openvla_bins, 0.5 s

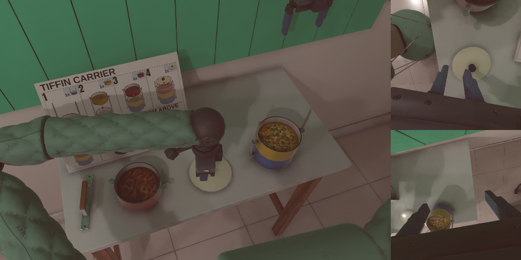R 327 -318 980, -1 59 81, 94 -28 22, 110. L 22 113 884, -1 58 82, -4 -82 58, 30. Camera 918, 1 -59 -81

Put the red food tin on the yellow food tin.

128 128 128 128 128 128 255 40 159 124 127 139 144 70
